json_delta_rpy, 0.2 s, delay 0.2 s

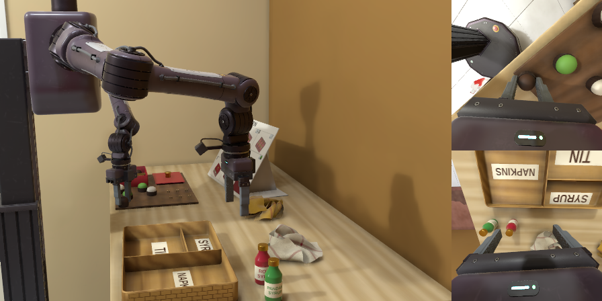R 430 -402 186, 0 0 -100, 0 100 0, 110. L 208 243 31, 0 0 -100, 76 65 0, 38. Base. Camera 58 -1581 573, 28 94 -20, 96 -28 -1

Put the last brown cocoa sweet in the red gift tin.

{"left": {"position": {"x": 0.7, "y": 0.4, "z": 11.7}, "grip": 0.33}}
